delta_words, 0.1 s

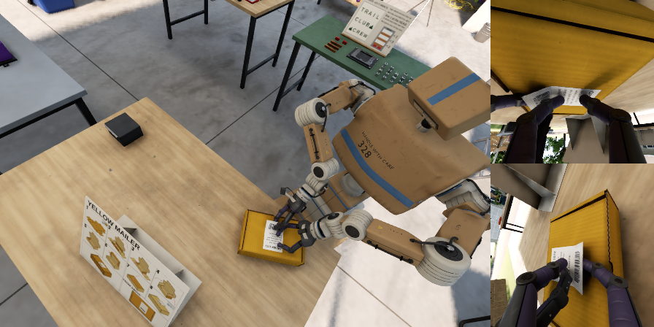R 249 850 260, -55 64 -53, 12 69 71, 19, tips 0 -15 146, 0 20 146. L 263 860 205, -62 78 -4, 5 -1 -100, 22, tips 0 19 146, 0 -20 147. Base. Camera 952, 12 84 53, 99 -15 0

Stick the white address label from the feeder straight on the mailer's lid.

R left 1 up 1 near 1 close 1t500501500i500500501 L down 9 tipaway 1 tipright 1 open 7t500507503i500500501 B500500500
